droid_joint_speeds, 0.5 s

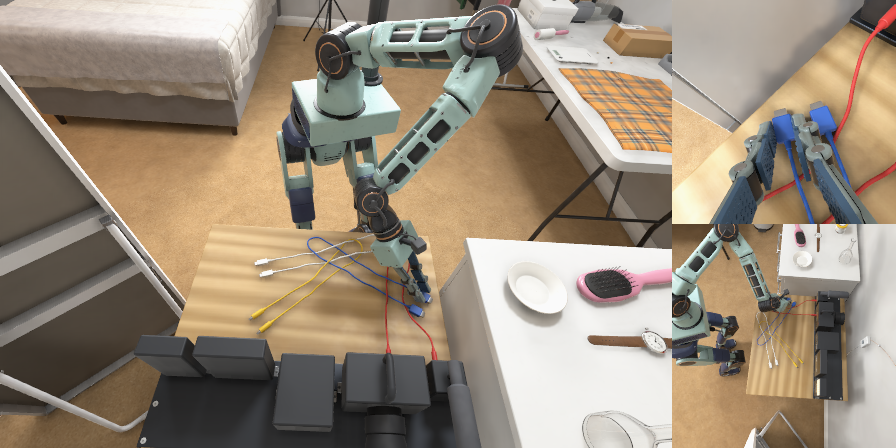R joints -35 66 -51 122 -54 -69 44, 554 41 31, 51 38 -77, 60 -80 1, 20. Torso joints 331. Camera 807 -303 735, -57 24 -79, 32 95 6

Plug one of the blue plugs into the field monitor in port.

[0.03, -0.27, -0.27, 0.21, -0.20, 0.00, 0.15, 1.00, 0.002]
